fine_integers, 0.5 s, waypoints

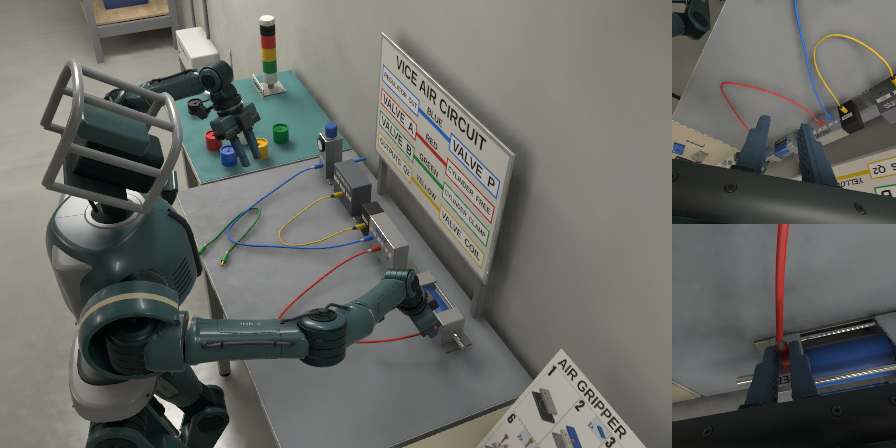R 652 -60 54, 43 8 -90, -18 98 0, 13. L 308 339 305, 27 -32 -91, 77 64 1, 30. Base. Camera 196 -1023 1269, 18 74 -65, 98 -22 1
65152,-5954,5405,-2486,26777,586,1264,30806,33945,30532,11635,24729,-2484,2962,0,0,0

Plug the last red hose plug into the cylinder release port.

66401,-5867,5358,-2451,26528,690,44,31089,33987,30414,11638,24755,-2514,2962,15,4,2
